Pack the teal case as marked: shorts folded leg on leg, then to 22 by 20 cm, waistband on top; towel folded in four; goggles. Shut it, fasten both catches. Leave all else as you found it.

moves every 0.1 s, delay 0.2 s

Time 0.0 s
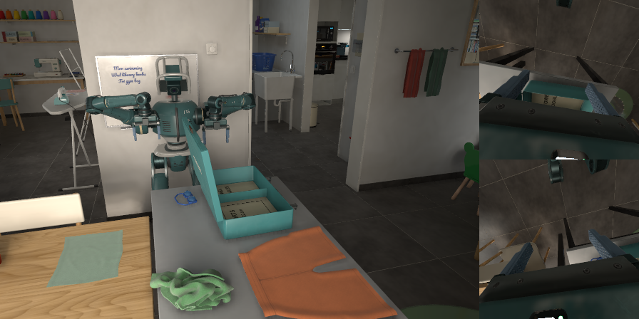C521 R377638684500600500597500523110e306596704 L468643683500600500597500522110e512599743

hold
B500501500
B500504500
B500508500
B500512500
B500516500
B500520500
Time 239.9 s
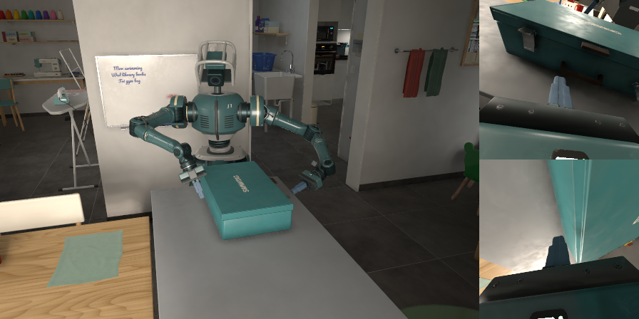C521 R458668575539585464591469527000e381608640 L558675604417538459456501590000e599633697

R495500521502499500500e488497507 L496504521501501498500e505484506
R497501514 L498504515e504483504
R497500513 L498503514e504479502
R496500513501500500500 L498501513500501499500e503480501
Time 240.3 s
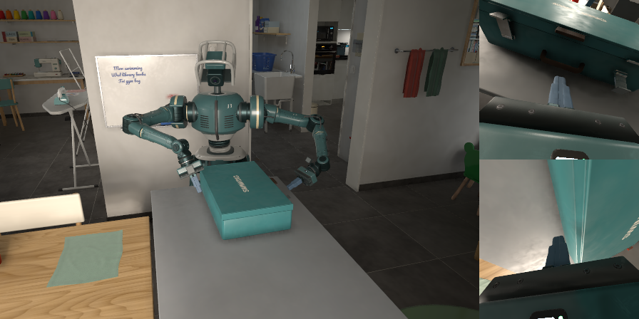C521 R454669589539586467591469527000e371606646 L556677618418542461457500591000e604620706

R497501513 L496502513e501492504
R497500513501500501500 L496502514e501497510
R494501523502499501500 L493504524501501500500e498514527
R492502535503499501500 L490507536501502500500e494527543
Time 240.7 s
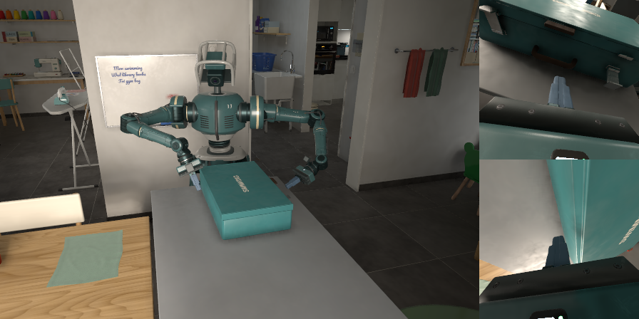C521 R453668593539586468591469527000e369606647 L554678622418543462458501591000e604615707

R491501540503499501500 L489505539500501499500e489530550
R492501538503499501500 L488505536500501499500e486527545
R494502533 L487505531e485522537
R495502530502499500500 L487505528501502500500e486517531
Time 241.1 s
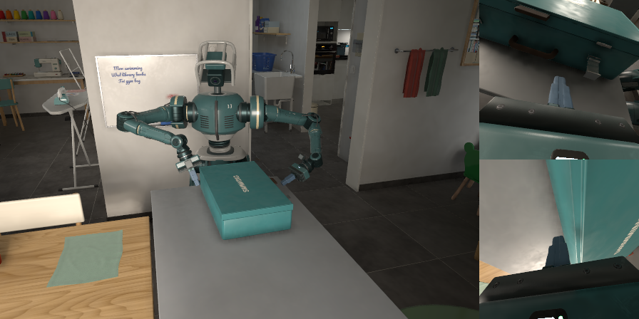C521 R450669608538588471591469527000e363605652 L550680636418544463460501591000e602624722

R495502527502499501500 L488504526e486514526
R495502524502499501500 L489504523e485514524
R497501516 L493502515500501500500e489510516
R499501507501500500500 L497501505
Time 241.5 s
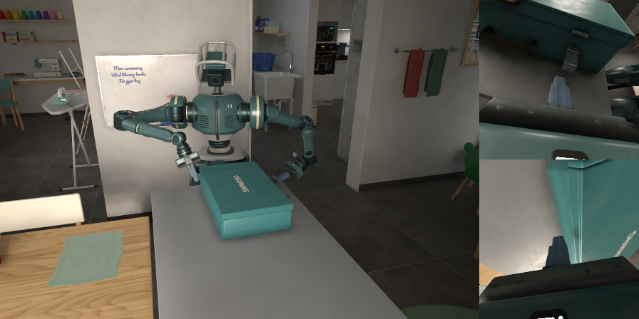C521 R448669621538589474591469527000e357604657 L545682649417544465461500592000e594633739

hold
L500500499
hold
hold
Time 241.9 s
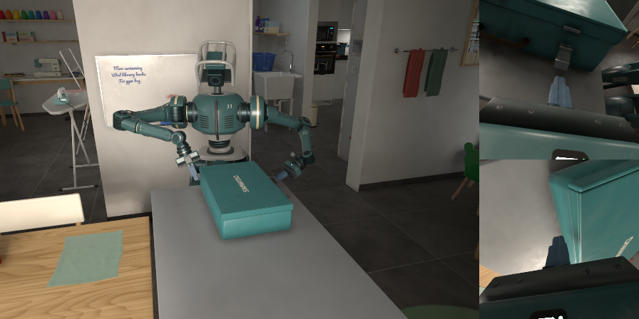C521 R447670623538589475591469527000e356605658 L544682650417544466462501592000e593634741

R501500499 L499504499500500499500
R503500498 L497507498e498506498
R504501498 L496508497501500499500e497509498
R504501498 L496508497501500498500e497509497
R503501499 L496507497
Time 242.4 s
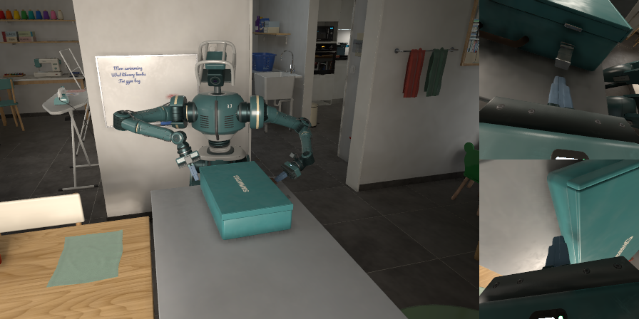C521 R448670622538589475591469527000e357605657 L543684650418545466462501592000e593635740

R504500499 L495505497501500499500
R504500500 L494504498
R504500500 L493502498
R504500501 L491501497
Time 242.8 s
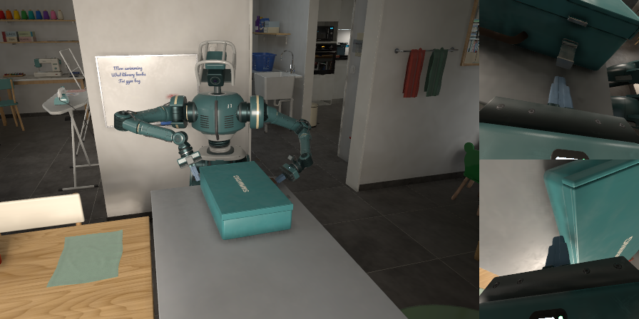C521 R450670622538589475591469527000e358605656 L541686649418547467462500593000e592638738

R504500501 L490500497
R503500501 L491499497
R503500501 L493498498
L497495499
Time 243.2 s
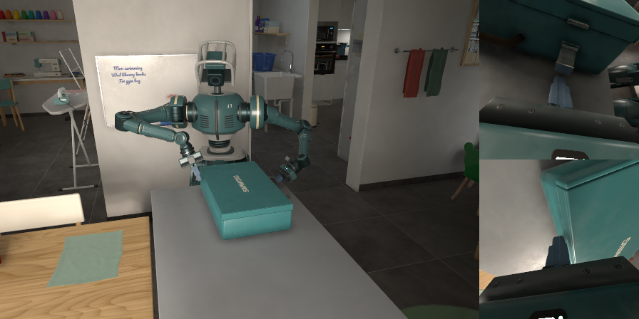C521 R451670622538589475591469527000e360605654 L537687647418547467462500592000e593638737

L500491500
L502489501
L503488501499500501500
L503487501499500503500
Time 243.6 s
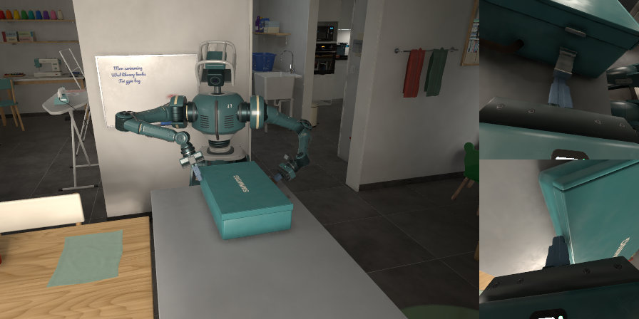C521 R452670622538589475591469527000e360605654 L536684647419547466462500592000e593637736

L502487501499500503500
L501487500498500503500
L500487500498500504500
L498487499498500504500
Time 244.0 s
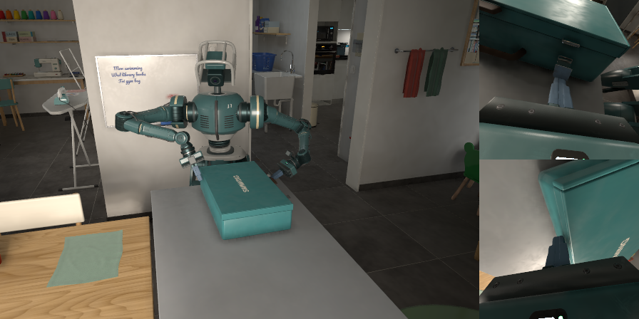C521 R452670622538589475591469527000e360605654 L538678648417544466462501592000e592637739

L496488499498500504500
L495488498499500504500
L494489498499500505500
L493490498498500504500
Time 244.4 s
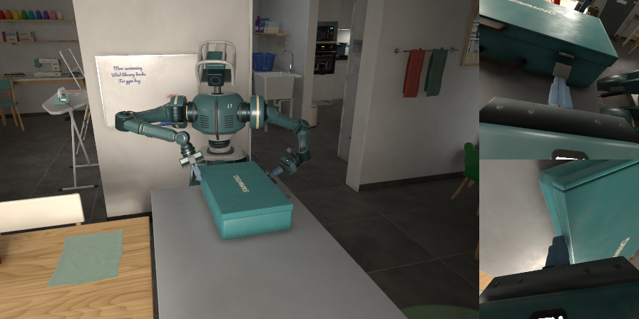C521 R452670622538589475591469527000e360605654 L536674647415539465462501592000e591638740

L492493498498500504500
R501500501 L491495497499500504500
L490497497499500503500
L491498497499500503500
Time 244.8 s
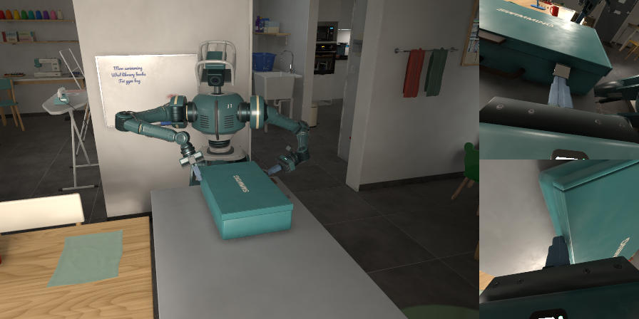C521 R452670622538589475591469527000e360605654 L533670646413533464462500592000e590640740

R502500501 L491499498499500502500
R503500501 L492499497499500502500e502501496
R504500501 L492500498
R506500502 L492500498
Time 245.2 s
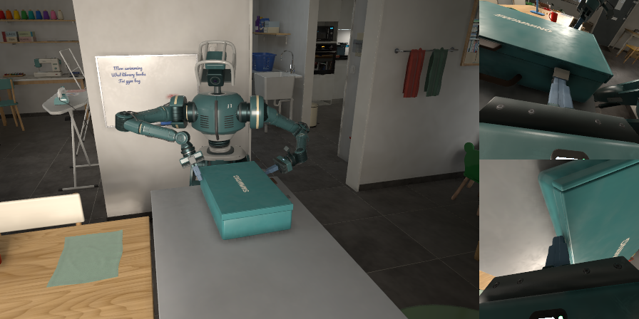C521 R452670623537589475591469527000e361605654 L529669645412529463462500592000e590642738

R509501503 L489500497
R511501503 L487500496
R513501504 L486500496
hold
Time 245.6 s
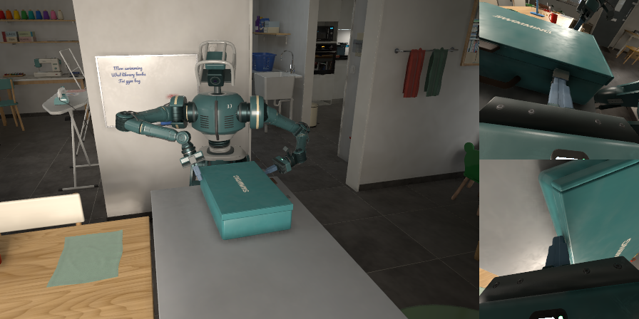C521 R452670622535590474592471526000e361605653 L529669645411528463462500592000e591642738

R514501505 L486500497
hold
hold
R510501504 L489500498
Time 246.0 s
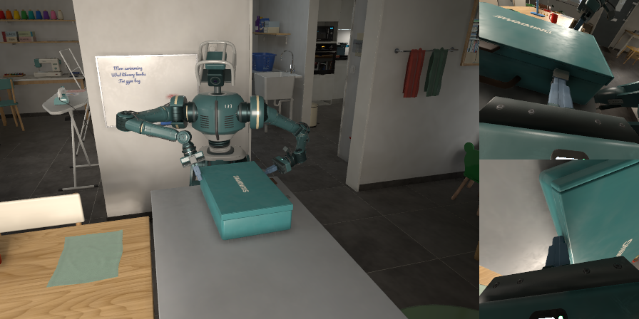C521 R452670622533590473593473525000e362604652 L528669644412528463461500592000e591642737

R506501503 L493500499
R500501501 L500500501
R493500499 L507501503
R487498498 L515501504
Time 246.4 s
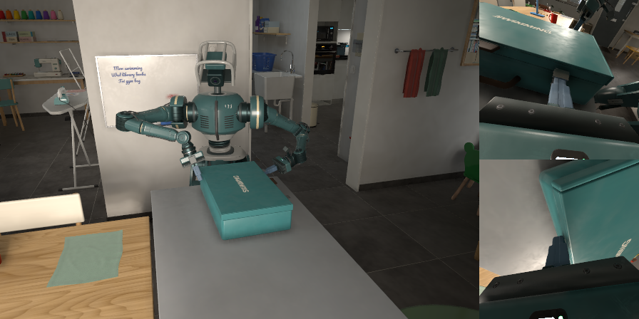C521 R452670622535590474592471526000e361605653 L528669644411528463462500592000e591642737

R487496497 L519502504
R490496498 L515502503
R493498499 L511502502
R497499499
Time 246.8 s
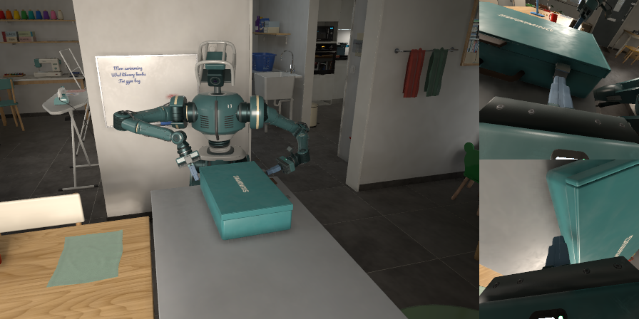C521 R447669621537589475591469527000e357605657 L534670646411528463462500592000e590642739

L502500500
hold
hold
R495497500499501501510 L505501494
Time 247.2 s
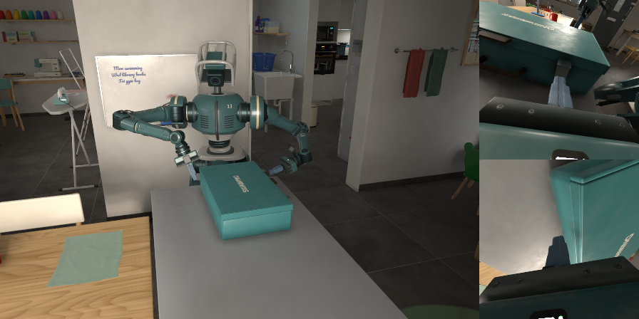C521 R446669621538589475591469527000e356605658 L536670646411528463462500592000e589642740

R490494499498502503512 L509501487
R486491497497503504500 L511500483
R484490496496503504513 L512501480500501500500
R481489496496503505500 L512501476
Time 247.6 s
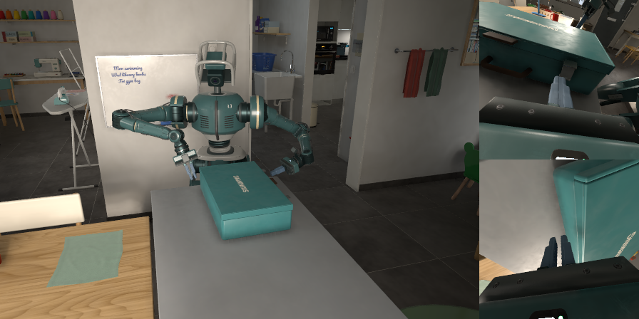C521 R443666621534590472593473525012e354603660 L539670642411528464462500593000e591642736

R479487496496504506513 L510501471500501500500
R477485494495505506500 L508501464500502500500e511497461
R476484494495505506514 L507500458
R476484494495505505500 L505500458500501499500
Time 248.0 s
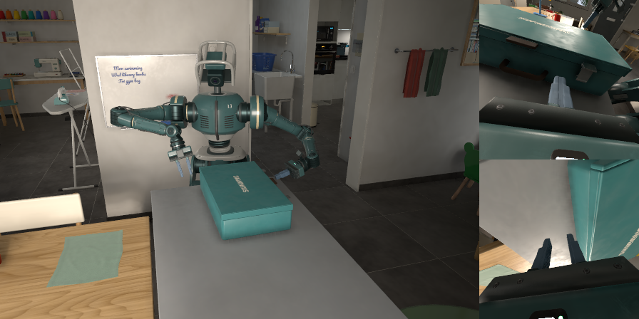C521 R434661619525590464596482521034e351600665 L544671630410528466465500593000e595642722

R477485494495505505513 L502500462500501499500
R478487495496505505500 L498500471500502499500
R480488495497504505510e496493509 L493500480
R483490496497504504500e495494509 L489500487499501500500
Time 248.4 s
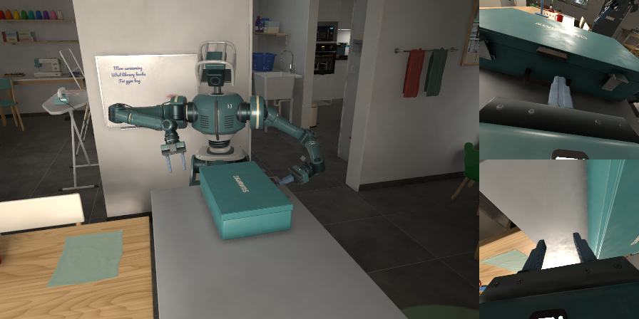C521 R425655617516589457598489516055e348599669 L545671615410528468466500594000e596644709

R485492496497503503506e496497508 L486500490
R488494497498503502500 L486500493
R490496497499502502500 L487499495500501500500
R494498499499501501500 L492499498
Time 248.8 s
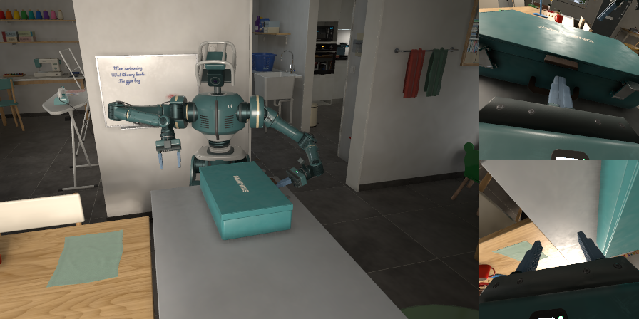C521 R418651615510588453599495511070e346597673 L540671610409528469468501595000e593647702

R498499499 L497500499
hold
hold
hold
hold
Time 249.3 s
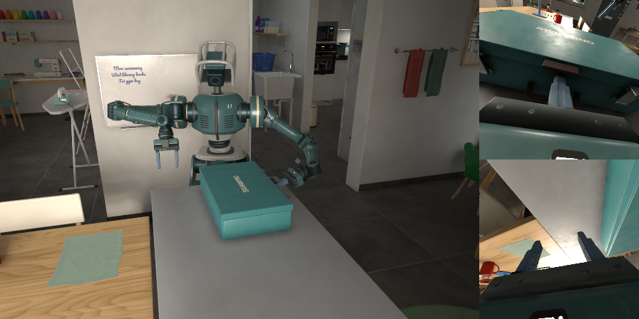C521 R416650614508587452599496510070e345597675 L537671609409528470469501595000e592648700

L500499500
L500497500
L500495500
L499494500
L499494500
L499494500
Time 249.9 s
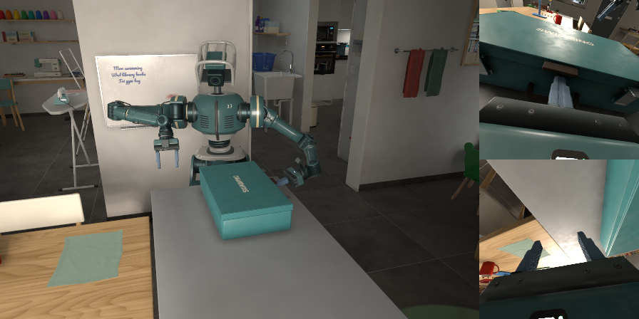C521 R416650614508587452599496510070e345597675 L537669609409528470469501595000e593647700

L500495500
L500497500
L500498500
hold
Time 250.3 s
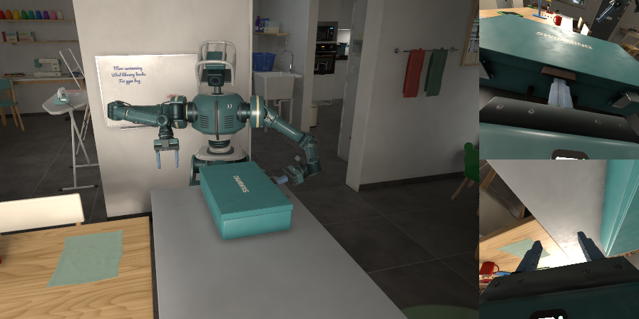C521 R416650614508587452599496510070e345597675 L537667609409528470469501595000e593647700

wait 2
L500498500
L500497500
L500496500
L500495500
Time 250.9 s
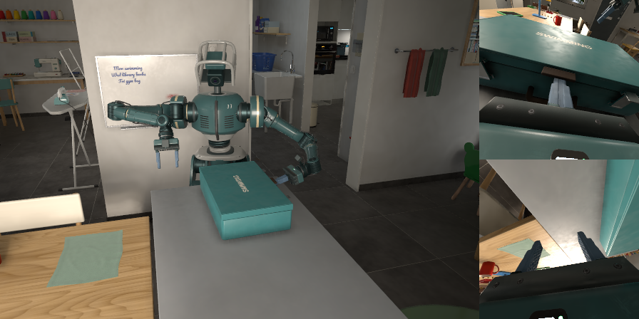C521 R416650614508587452599496510070e345597675 L537667609409528470469501595000e593646700

hold
L500496500
hold
hold
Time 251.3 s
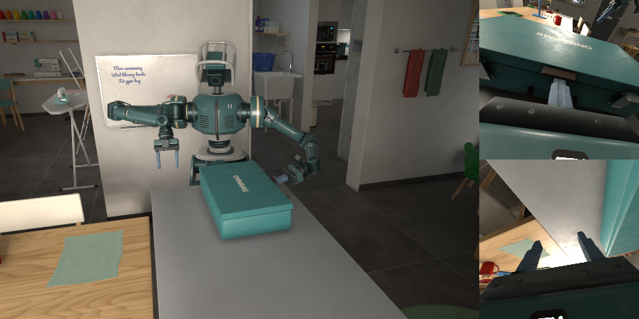C521 R416650614508587452599496510070e345597675 L537666609409529470469501595000e594646700

L501499500
L501501500
L501503500
L501504500
L502505501
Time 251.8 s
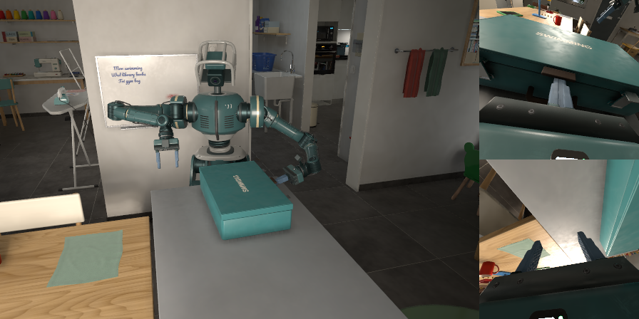C521 R416650614508587452599496510070e345597675 L537667609409528470469501595000e593646700

L503506502
L503505502
L503504501
hold
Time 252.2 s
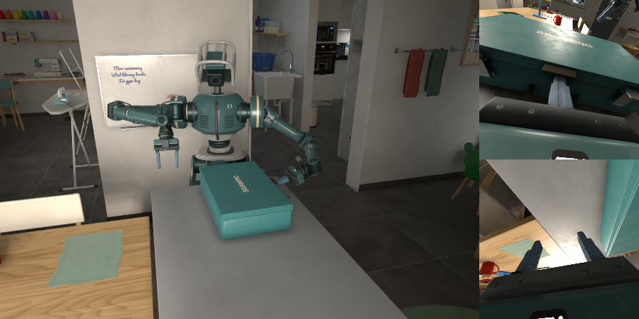C521 R416650614508587452599496510070e345597675 L538668609409528470469501595000e593647700

hold
hold
L508500502
L515499504501500499510
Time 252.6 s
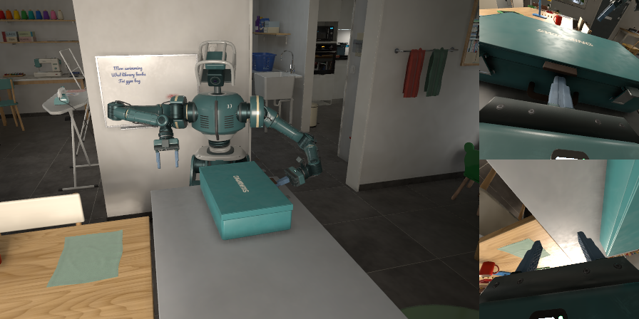C521 R416650614508587452599496510070e345597675 L539669609409528470469501595000e593647700

L519498506501500498508
L519498506501500498516
L518497506
L517495506500499499525
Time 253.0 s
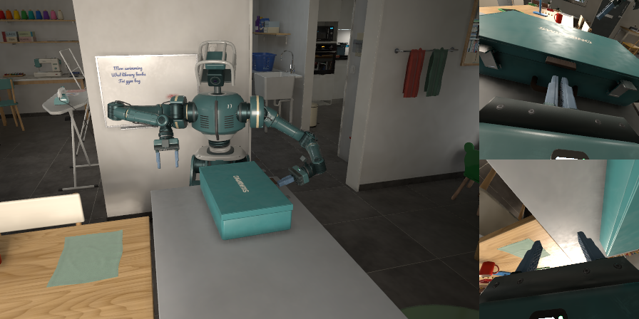C521 R416650614508587452599496510070e345597675 L545669611409530470469500595006e594645702

L517492506500499498500
L517490506501499498536
L518489506501499498500
L518490507501499498529
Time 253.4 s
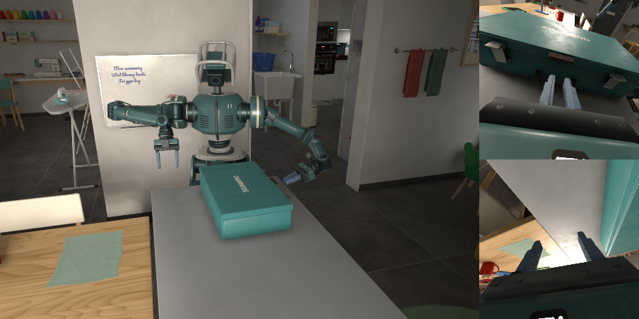C521 R416650614508587452599496510070e345597675 L552666614410532469468501595022e597641705

L518490507501499498500
L516490506501499498520
L514491505
L512492504500500498508e504489504
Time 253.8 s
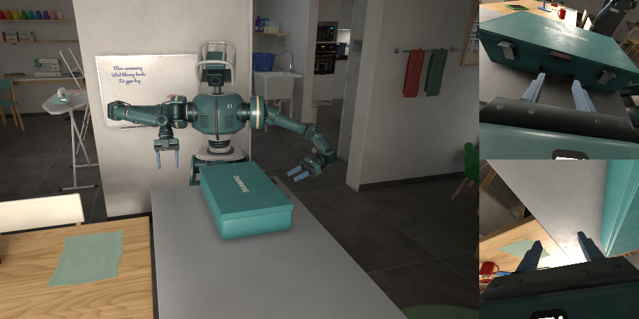C521 R416650614508587452599496510070e345597675 L560661617412536468466500594062e600634708

L511493504
L509493503501499499500
L505496502
hold
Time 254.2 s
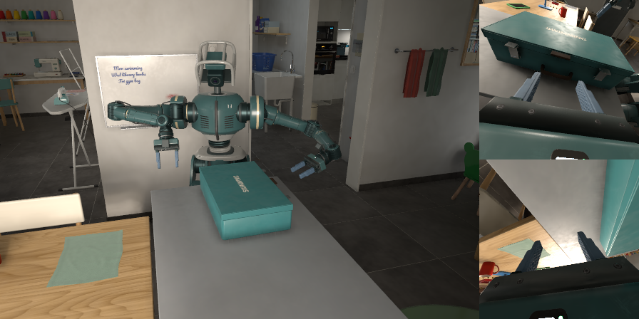C521 R416650614508587452599496510070e345597675 L565658618413538468465500594070e601630710

hold
hold
hold
hold
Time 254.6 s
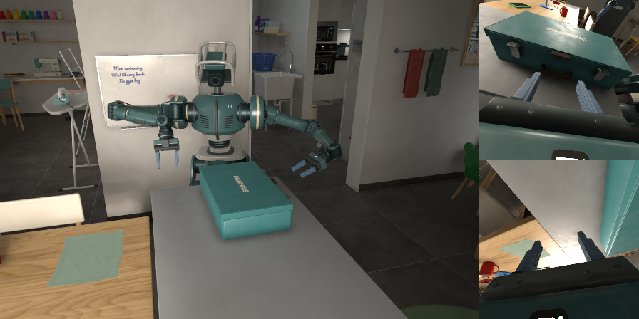C521 R416650614508587452599496510070e345597675 L565658619413538468465500594070e601630710

hold
hold
hold
hold
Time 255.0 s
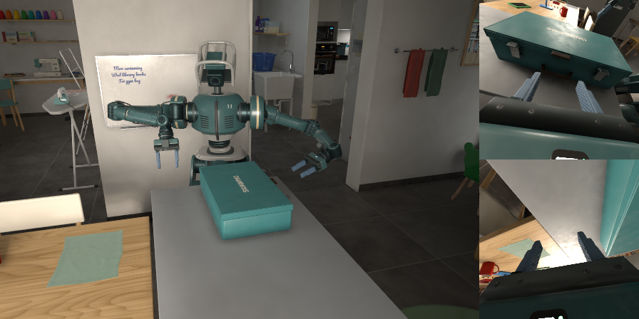C521 R416650614508587452599496510070e345597675 L565658619413538468465500594070e601630710

done
